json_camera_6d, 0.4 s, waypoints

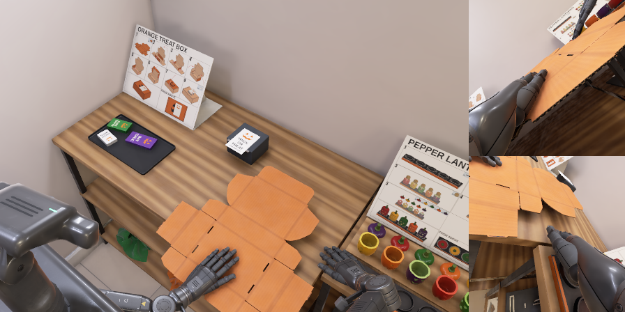R 311 382 1228, -3 60 80, -35 -76 55, 28, tips 55 104 74, 27 140 101, 5 154 102, -17 145 97, -39 121 88. L -45 392 1300, 44 18 88, -57 81 12, 29, tips 56 -104 74, 27 -144 97, 4 -153 102, -17 -145 97, -39 -121 87. Base. Camera 1958, -1 -68 -74
{"right": {"position": [0.311, 0.382, 1.228], "rotation": [-0.936, 0.266, -0.230, -0.351, -0.758, 0.550], "gripper": 0.028, "thumb": [0.055, 0.104, 0.074], "index": [0.027, 0.140, 0.101], "middle": [0.005, 0.154, 0.102], "ring": [-0.017, 0.145, 0.097], "little": [-0.039, 0.121, 0.088]}, "left": {"position": [-0.045, 0.392, 1.300], "rotation": [0.692, 0.555, -0.460, -0.571, 0.812, 0.121], "gripper": 0.029, "thumb": [0.056, -0.104, 0.074], "index": [0.027, -0.144, 0.097], "middle": [0.004, -0.153, 0.102], "ring": [-0.017, -0.145, 0.097], "little": [-0.039, -0.121, 0.087]}, "base": [0.000, 0.000, 0.000]}

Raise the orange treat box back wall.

{"right": {"position": [0.308, 0.378, 1.232], "rotation": [-0.936, 0.265, -0.230, -0.350, -0.757, 0.551], "gripper": 0.028, "thumb": [0.055, 0.104, 0.074], "index": [0.027, 0.143, 0.097], "middle": [0.005, 0.154, 0.102], "ring": [-0.017, 0.145, 0.097], "little": [-0.040, 0.123, 0.085]}, "left": {"position": [-0.033, 0.385, 1.316], "rotation": [0.703, 0.571, -0.425, -0.441, 0.818, 0.370], "gripper": 0.029, "thumb": [0.056, -0.104, 0.074], "index": [0.027, -0.143, 0.097], "middle": [0.004, -0.153, 0.102], "ring": [-0.017, -0.145, 0.097], "little": [-0.040, -0.124, 0.083]}, "base": [0.000, 0.000, 0.000]}
